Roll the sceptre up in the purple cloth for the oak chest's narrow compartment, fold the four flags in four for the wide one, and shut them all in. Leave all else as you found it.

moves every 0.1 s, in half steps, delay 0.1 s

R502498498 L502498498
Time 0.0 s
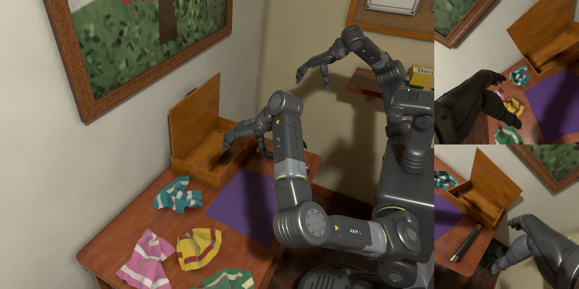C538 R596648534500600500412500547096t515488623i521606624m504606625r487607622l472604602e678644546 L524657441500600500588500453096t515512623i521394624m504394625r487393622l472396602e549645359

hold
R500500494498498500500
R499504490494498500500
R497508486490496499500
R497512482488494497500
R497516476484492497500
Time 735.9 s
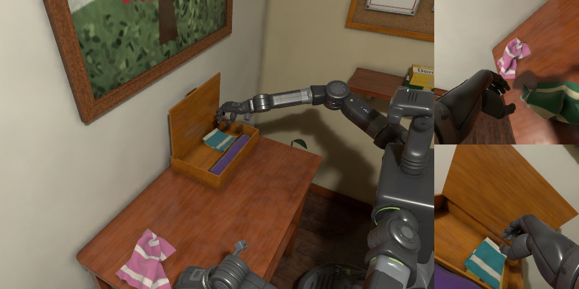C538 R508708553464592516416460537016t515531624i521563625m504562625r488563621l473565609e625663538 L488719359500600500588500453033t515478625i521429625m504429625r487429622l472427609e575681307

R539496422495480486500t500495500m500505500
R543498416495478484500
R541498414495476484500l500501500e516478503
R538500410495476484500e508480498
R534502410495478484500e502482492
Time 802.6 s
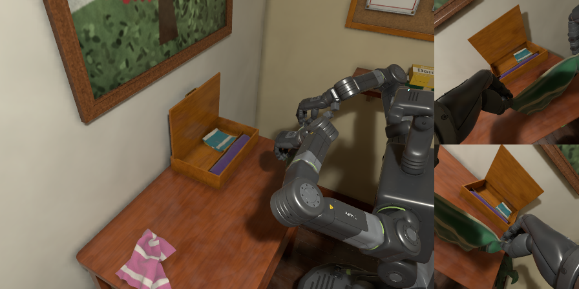C538 R589685517490599509409487540000t515538624i521550626m504548625r488547622l472549610e681650549 L564685470504598521581509442000t515466624i521453624m504455625r487453621l472451609e549642373

R504498496523502517500 L500498496504506504500
R504498494521500515500
R504498494519500511500 L502498496502504502500
R504500496513500509500 L502498496502504502500
R502500498508500504500
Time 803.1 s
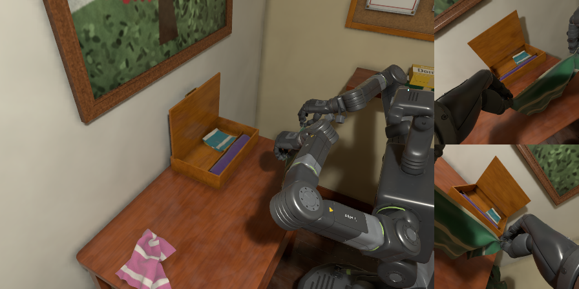C538 R590685517477594527412468536000t515538624i521550626m504548625r488547622l472549610e681651549 L564685470502597523578513439000t515466624i521453624m504455625r487453621l472451609e548643372

hold
hold
hold
hold
hold
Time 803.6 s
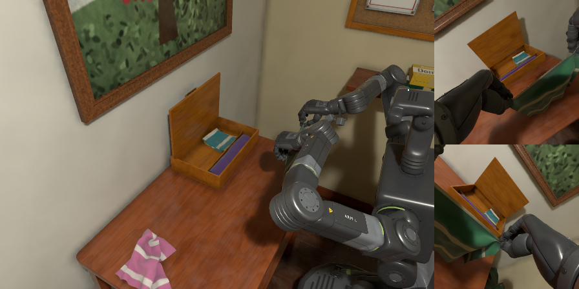C538 R590685518476593529413466536000t515538624i521550626m504548625r488547622l472549610e681651549 L564685470502597523578513438000t515466624i521453624m504455625r487453621l472451609e548644371

hold
hold
hold
R500506496502500500500 L500506498
R498516496 L498518498
R494528498504502498500 L494530498
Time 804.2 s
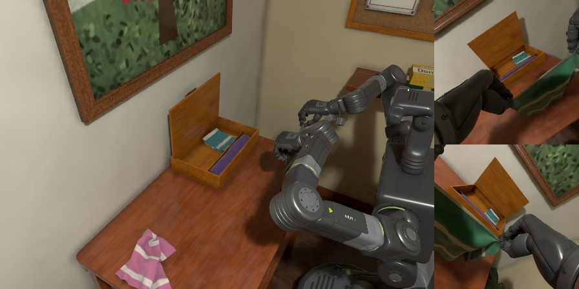C538 R590685518476593529413466536000t515538624i521550626m504548625r488547622l472549610e681651550 L564685470502597523578513439000t515466624i521453624m504455625r487453621l472451609e548644371

R490536499504502498500 L490536499e494512500
R480534503502502496500 L480534503
R472526504500500494500e470492498 L472526504
R465524508498500494500e470492498 L468524506
R465522510496500494500 L467524508
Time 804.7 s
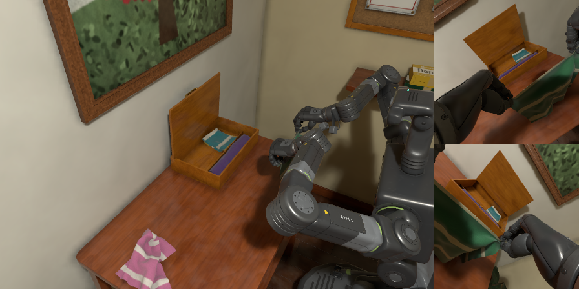C538 R586694519479593531412468536000t515538624i521550626m504548625r488547622l472549610e674651550 L559694471502597523578513438000t515466624i521453624m504455625r487453621l472451609e546648371

R467524510496502494500 L467524510500500500500
R469526512496502496500 L469526510
R471526512496502496500 L469526510500498498500
R471524512496500494500 L471526512
R471526512494500496500 L471526512498500498500
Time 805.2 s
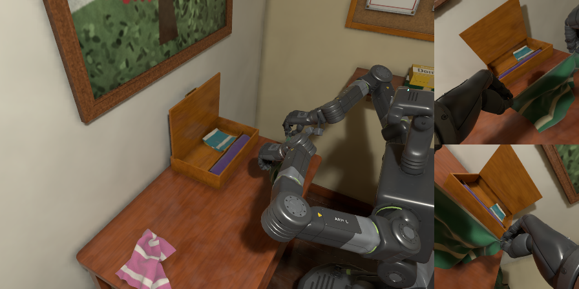C538 R577701522485595528411474538000t515538624i521550626m504548625r488547622l472549610e667652550 L551701474503597523578512439000t515466624i521453624m504455625r487453621l472451609e543654372

R471528512494500496500 L473528512
R473528512494500496500e480502499 L473528512498498500500
R473526514496500496500e478506499 L473528512500498500500
R473526514496500498500e478508499 L473528512500498498500
R473528512494500496500e478512501 L473530512
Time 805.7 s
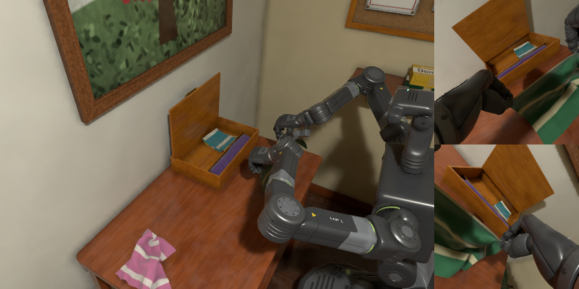C538 R569709526490597523410481539000t515538624i521550626m504548625r488547622l472549610e661654550 L543709478504598521579510439000t515466624i521453624m504455625r487453621l472451609e542659375

R473526514494500496500e476510499 L473526514
R473528514494500496500 L473528512500498500500
R473526514496500496500 L473526512498498498500
R473528514496502496500 L473530512
R471528512496500498500 L473528514
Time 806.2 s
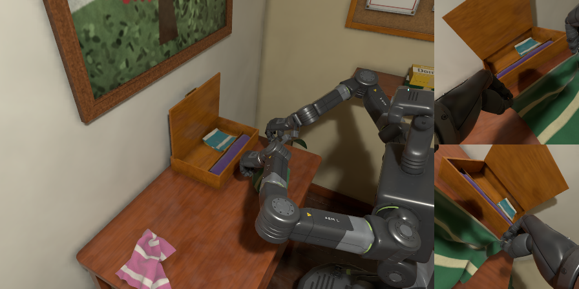C538 R562717530494598519409487540000t515538624i521550626m504548625r488547622l472549610e655657550 L536717482505598520580508440000t515466624i521453624m504455625r487453621l472451609e540664379

R473526512496500498500 L473528512500498498500e499510518
R479520511496500498500 L477522509e499508514
R486514507496500498500 L486512507500498500500
R492506502 L494506502
hold
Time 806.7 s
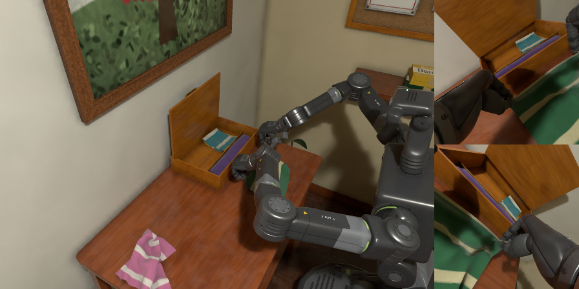C538 R555724533497599515409491541000t515538624i521550626m504548625r488547622l472549610e649660549 L529724485507598519580506441000t515466624i521453624m504455625r487453621l472451609e540667382

hold
R502498498
hold
hold
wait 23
R504492496 L508494496502502502500
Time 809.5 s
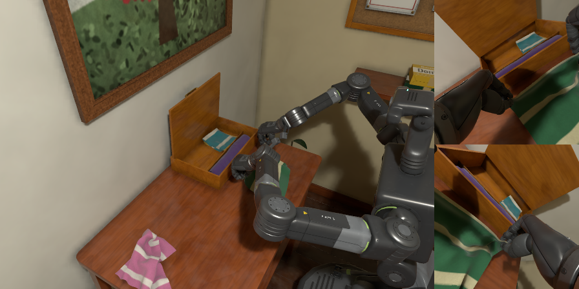C538 R555724533497599514409491541000t515538624i521550626m504548625r488547622l472549610e649660549 L529724485506598519581506441000t515466624i521453624m504455625r487453621l472451609e540667382

R510488495500498504500 L516488493
R516482493498496506500 L525482489504502504500
R521480491498496508500 L531482486506504506500
R523484489498494508500 L535484486505506508500
R523490487497494510500e532504508 L537490486505506508500
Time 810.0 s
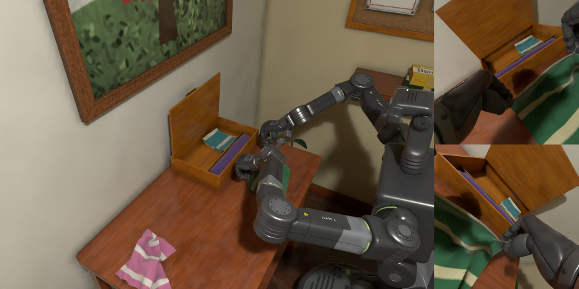C538 R558722532493599513409488539000t515538624i521550626m504548625r488547622l472549610e654660551 L533721484503598522579511440000t515466624i521453624m504455625r487453621l472451609e540666380

R523496487497494510500e532506508 L539496488505506508500
R525502487499492510500e532512508 L541502488505508508500
R527508488501492510500 L541508488507510510500
R525508486501492512500 L539510490507508510500
R525512486499494512500 L537514490505506510500e498510500
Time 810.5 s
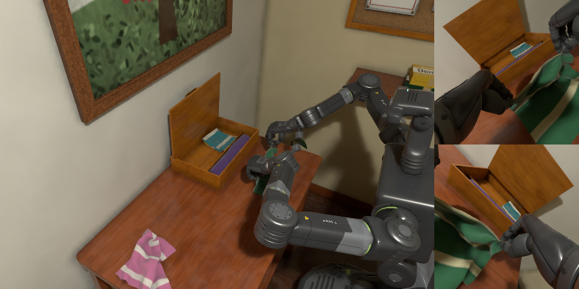C538 R563722529483598512408480533000t515538624i521550626m504548625r488547622l472549610e663663553 L543721481497596527573521435000t515465624i521453624m504455625r487453621l472451609e540668377

R525516487501494510500 L537516492505506510500
R523520487501494510500 L536520494505506512500
R521522485503494510500 L534522494503506512500
R521522487503496510500 L530524494503504510500
R521524487503496510500 L530526494503504510500
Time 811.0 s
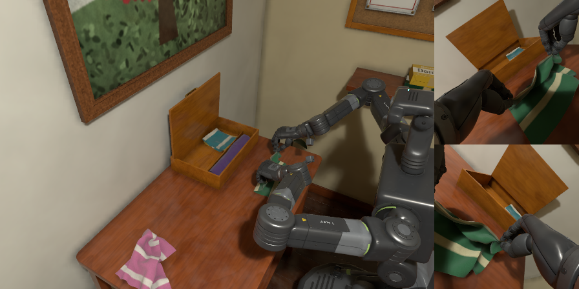C538 R569726526473596512408471527000t515538624i521550626m504548625r488547622l472549610e670669555 L552726480488594532567531433000t515465624i521453624m504455625r487453621l472451609e539672378

R519528489503496510500 L530528496503502512500e499522524
R517530489503496510500 L528528496503502514500
R515532489503498510500 L524532495503500514500
R513532491505500510500 L520532497503498512500
R510526493505500508500 L516526497501498510500
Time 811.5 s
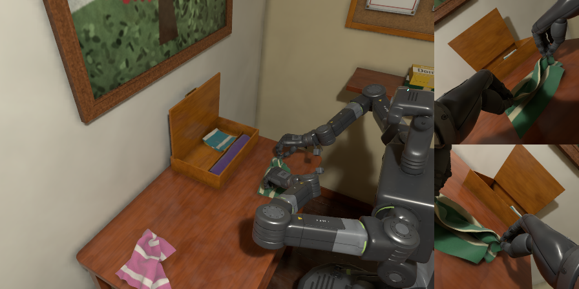C538 R573734524464592514411461524000t515538624i521550625m504548625r488547622l472549610e675677556 L559734479478591535562540432000t515465624i521453624m504455625r487453621l472451609e539679384

R506518494504498506500 L510518497502500508500
R504508496 L506510496
L502502498
hold
hold
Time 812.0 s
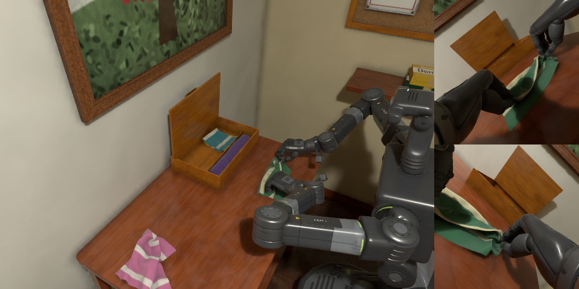C538 R575739523459590515413457522000t515538624i521550625m504548625r488547622l472549610e676681556 L561738479473589536560545433000t515465624i521453624m504455625r487453621l472451609e539684388

R502498498 L500500498
R504500496 L502502496
R506504494e498496500 L502506496e502500506
R506504494 L502508496
R504502494 L502506496
R504502494 L502504496
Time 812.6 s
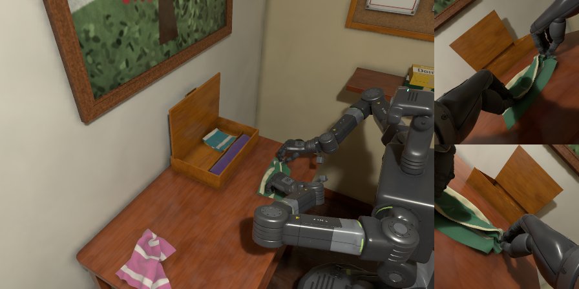C538 R576740523459590516413457522000t515538624i521550625m504548625r488547622l472549610e676681556 L561740479473589536560545433000t515465624i521453624m504455625r487453621l472451609e539684388

hold
hold
R502498498
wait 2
R502498500
R504498504
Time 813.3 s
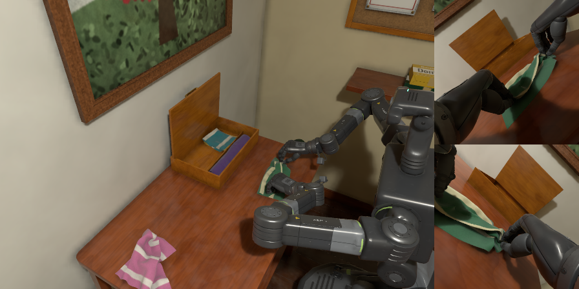C538 R576740522459590515413457522000t515538624i521550625m504548625r488547622l472549610e676681556 L562740479473589536560545433000t515465624i521453624m504455625r487453621l472451609e539685388

R507498508
R507498512
R509498513
R509498513
R509498513
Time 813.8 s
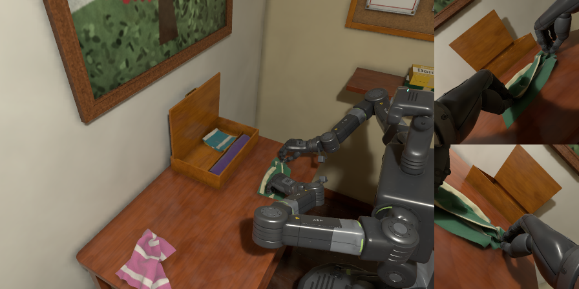C538 R578740525459590515413457522000t515538624i521550625m504548625r488547622l472549610e680681556 L562740479473589536560545433000t515465624i521453624m504455625r487453621l472451609e539685388

R507498512
R507498510
R506498506
hold
hold
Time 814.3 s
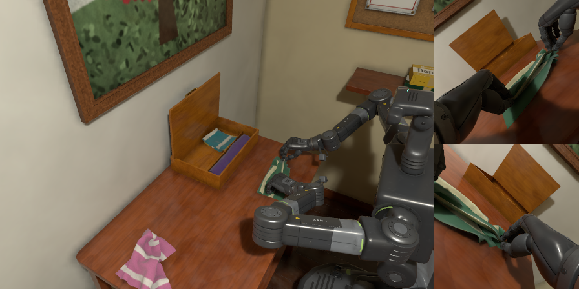C538 R580740528459590515413457522000t515538624i521550625m504548625r488547622l472549610e684682555 L562740479473589536560545433000t515465624i521453624m504455625r487453621l472451609e539685388

hold
R502484498502502500500 L498486498500500498500
R502470496502504498500 L496472496498500494500
R504454492502506496500 L493454492499498490500
R505446490502506494500 L493442492499498488500e498452474
R507440488504506494500 L493436490497498486500e502446474
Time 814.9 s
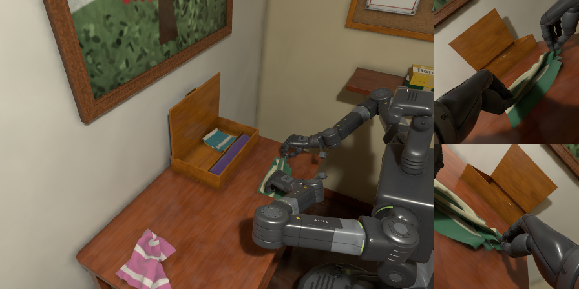C538 R580735528461590517413458524000t515538624i521550625m504548625r488547622l472549610e685680555 L561736478477591535562541433000t515465624i521453624m504455625r487453621l472451609e539681386

R507438488504506494500 L495436490497498486500e502450472
R507438486504506494500 L497438490497498488500e503454476
R505438486504506496500 L499438490497498490500e505458480
R505438486504506496500 L497436490497496490500e507456480
R505438486504506496500 L497438490497496490500e509458483
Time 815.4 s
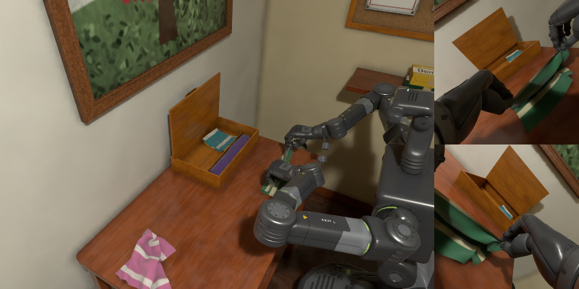C538 R582720526466591522412461528000t515538624i521550625m504548625r488547622l472549610e683674555 L560720476487594532567532433000t515465624i521453624m504455625r487453621l472451609e539668379

R507438486504506496500 L499438490497496490500e507462480
R509440485504506496500e486462495 L501440488497496490500e507460480
R509438483504506496500e488460495 L503438488497496490500
R513438483504506496500e490462493 L505438486496496492500
R515442483502506494500e492464494 L507442486494496494500
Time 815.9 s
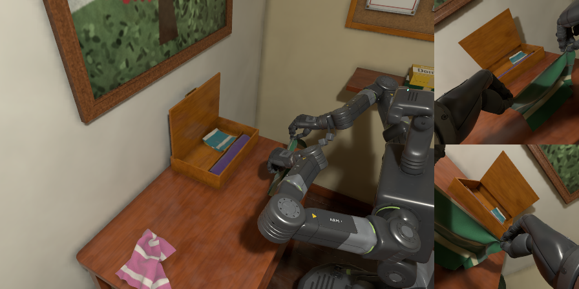C538 R584704523470592527413463531000t515538624i521550626m504548625r488547622l472549610e680664554 L560704474495596529573523435000t515465624i521453624m504455625r487453621l472451609e542657374

R515440483502506496500e491462489 L509440487494494494500
R515440483502506496500 L511440487496494492500
R515444483502504496500 L509444489496496494500
R513454485502504496500 L507454488496496494500
R509466489502504496500 L507466490
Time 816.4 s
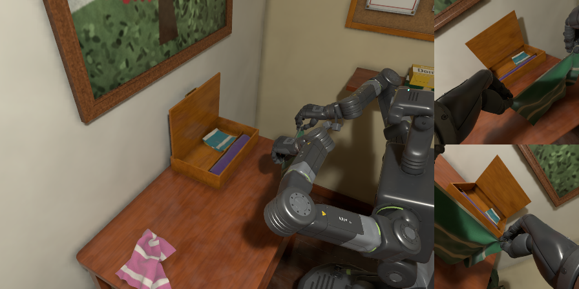C538 R588689519475592530413465535000t515538624i521550626m504548625r488547622l472549610e678655551 L562689471500597525577516438000t515465624i521453624m504455625r488453621l472451609e545649372

R504480492502502498500 L504480494
hold
hold
hold
hold
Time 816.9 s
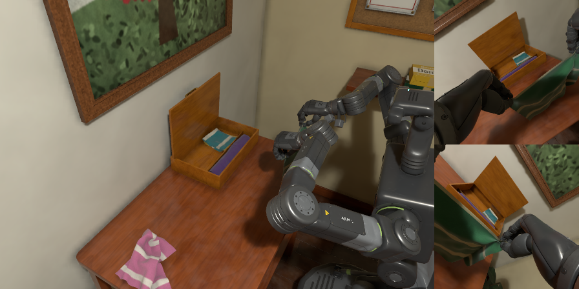C538 R589685518477592532413466536000t515538624i521550626m504548625r488547622l472549610e677652550 L563684470501597524578514439000t515465624i521453624m504455625r487453621l472451609e546647372

hold
hold
hold
hold
hold
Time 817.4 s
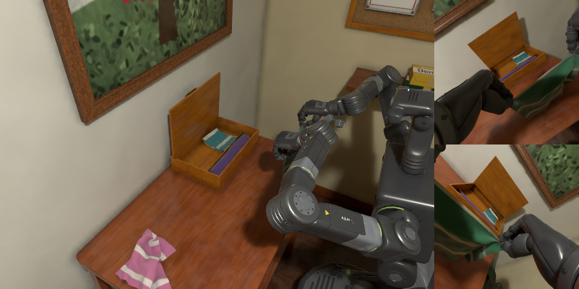C538 R589685517477592532413466536000t515538624i521550626m504548625r488547622l472549610e677652550 L563685470501597524578514439000t515465624i521453624m504455625r487453621l472451609e546647372

hold
hold
hold
hold
hold
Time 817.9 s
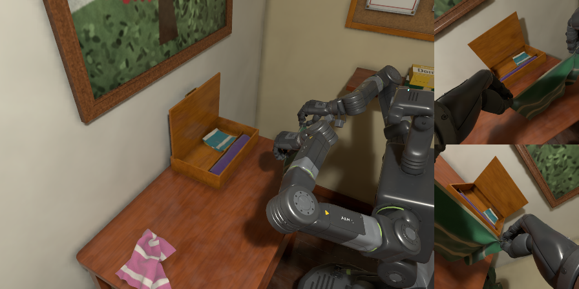C538 R589685517477592532413466536000t515538624i521550626m504548625r488547622l472549610e677652550 L563685470501597524578514439000t515465624i521453624m504455625r487453621l472451609e546647372

hold
hold
hold
hold
hold
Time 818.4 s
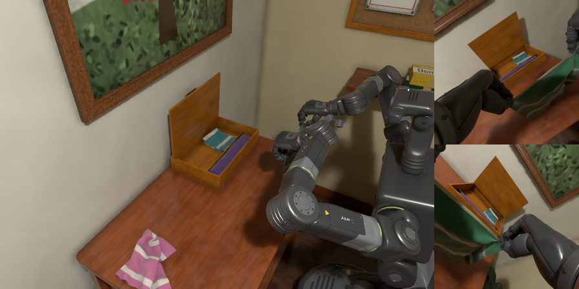C538 R589685517477592532413466536000t515538624i521550626m504548625r488547622l472549610e677652550 L563685470501597524578514439000t515465624i521453624m504455625r487453621l472451609e546647372

hold
hold
hold
hold
hold
hold
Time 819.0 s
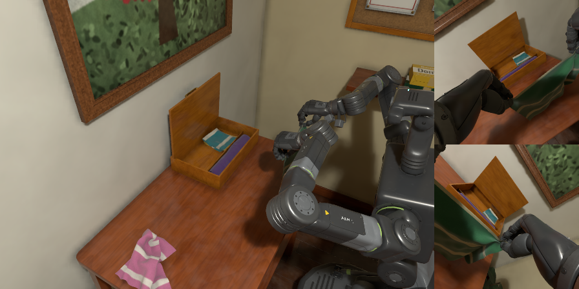C538 R589685517477592532413466536000t515538624i521550626m504548625r488547622l472549610e677652550 L563685470501597524578514439000t515465624i521453624m504455625r487453621l472451609e546647372

hold
hold
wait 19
R502496498502494500500
R502496498504488500500
R502498498504480500500
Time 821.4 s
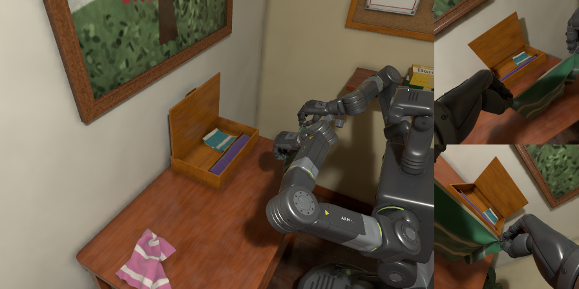C538 R589685517477592532412466534000t515538624i521550626m504548625r488547622l472549610e678653550 L563685470501597524578514439000t515465624i521453624m504455625r487453621l472451609e546647372

R502498498506474500500
R502498500508470500500
R502498500508470500500
R500498500506470498500
R502498498506470498500
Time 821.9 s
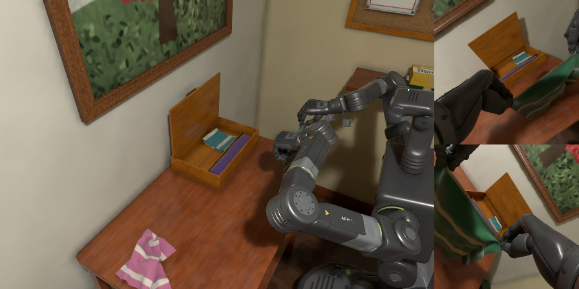C538 R589685518469590531407465511000t515538624i521550626m504548625r488547622l472549610e686660552 L563685470501597524578514439000t515465624i521453624m504455625r487453621l472451609e546647372

R502498498508470500500
R502498500508472500500
R502498500506476500500
R500498500504482500500
hold
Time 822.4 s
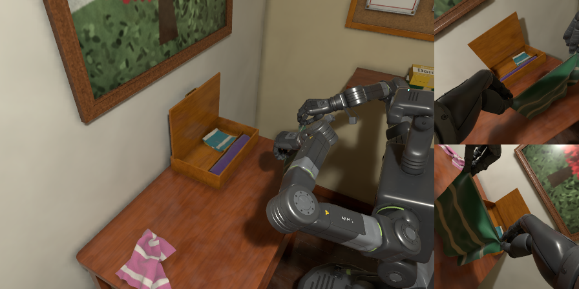C538 R589685518462588528407465485000t515538624i521551626m504548625r488547622l472549610e693667552 L563685470501597524578514439000t515465624i521453624m504455625r487453621l472451609e546647372

L500498496
hold
hold
hold
hold
R502506498498506498500 L500502496
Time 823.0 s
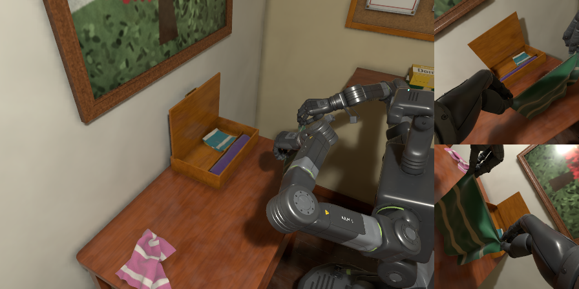C538 R589685518461588527408465481000t515538624i521551626m504548625r488547622l472549610e693668552 L563685470501597524578514439000t515465624i521453624m504455625r487453621l472451609e546647372

R500516498494512496500e494488500 L500508498
R498528498492520494500 L498516498
R494534498490524493500 L494520500
R486538499488524493500 L486522501
R478534505489522491500 L480524505
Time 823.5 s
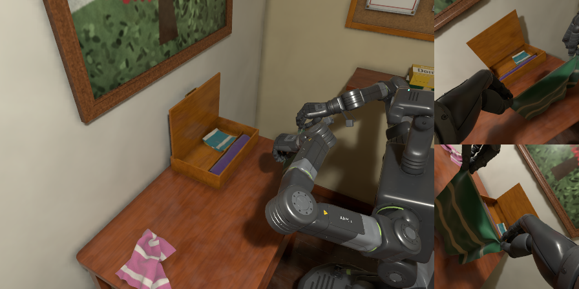C538 R588690518468591527405468495000t515538624i521550626m504548625r488547622l472549610e690665552 L563688471501597523578514439000t515465624i521453624m504455625r487453621l472451609e546648372

R471526508493518492500 L474524506
R469522510495514492500 L469522508
R467524510495512492500 L467524510500500498500
R467524512495512492500 L469524512498500498500e496512506
R469524512495510492500 L469524510
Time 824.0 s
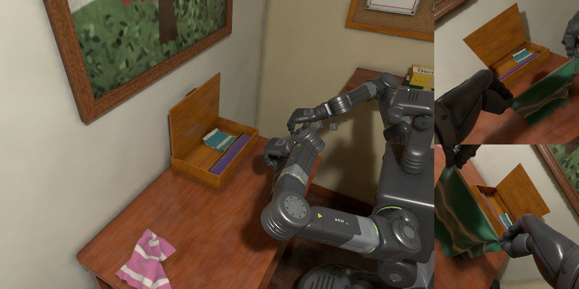C538 R581699520479595523404476512000t515538624i521550626m504548625r488547622l472549610e679661553 L555695473502597523578513438000t515465624i521453624m504455625r487453621l472451609e543654373

R469522512495510492500e462488498 L471524512500500500500
R469524512496508494500e464492498 L471526512
R469524512498506496500e468494498 L471526512500498498500
R471524512498506496500 L471526512
R471524512496504496500 L473526512
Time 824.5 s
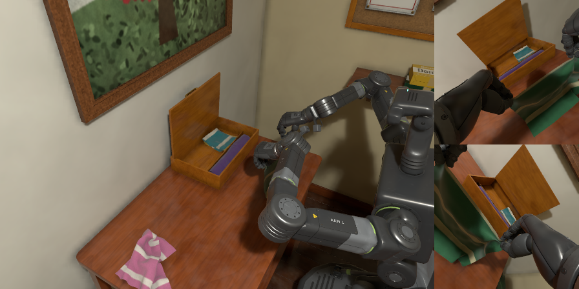C538 R573706524488597520404483521000t515538624i521550626m504548625r488547622l472549610e669659553 L547702477503597522578511439000t515465624i521453624m504455625r487453621l472451609e542658374

R471526514496504498500 L471526512498498500500
R471526514498504498500 L471526514498498498500
R473526514498504498500 L471526514
R471526512498504498500 L471528512
R471526512498504498500 L473526512500498500500
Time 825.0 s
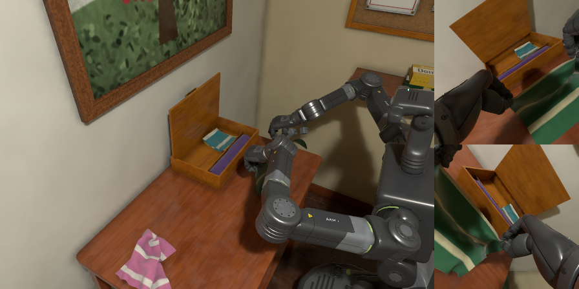C538 R565714528492598518404487525000t515538624i521550626m504548625r488547622l472549610e662661552 L539710481504598521579509440000t515465624i521453624m504455625r487453621l472451609e541663378

R471524512498502498500 L473526512498498498500
R473524514496504498500 L471526514
R473526514496504496500 L471526514
R471526514498504498500e470504494 L473526512500498500500e499512516
R471524512498504498500 L473526512500498498500
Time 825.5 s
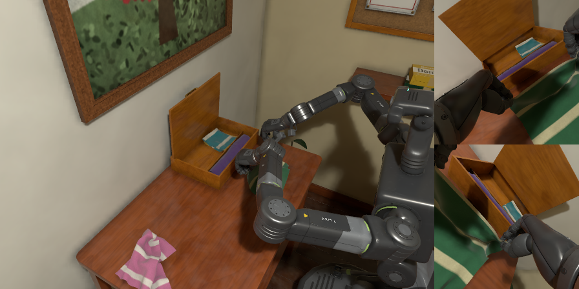C538 R557721532495599515405491529000t515538624i521550626m504548625r488547622l472549610e654663552 L531717485505598520580508440000t515465624i521453624m504455625r488453621l472451609e540668381

R477518511 L477520511
R486512507498502498500 L486514507
R494506504 L494506502
hold
hold
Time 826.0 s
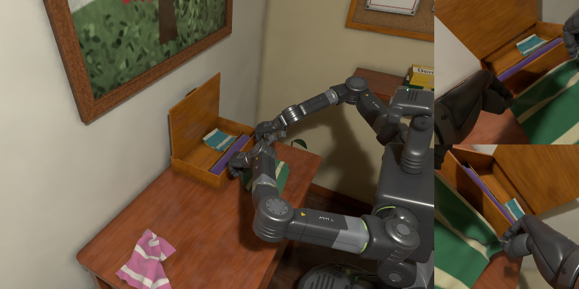C538 R552726535498599513405494531000t515538624i521551626m504548625r488547622l472549610e649664550 L526723488506598520580507441000t515465624i521453624m504455625r487453621l472451609e539671384

hold
L500498498
hold
R506496494500500502500 L506494494
R513494491500500504500 L515492489502500502500
R519492485498500506500 L523488483502502504500
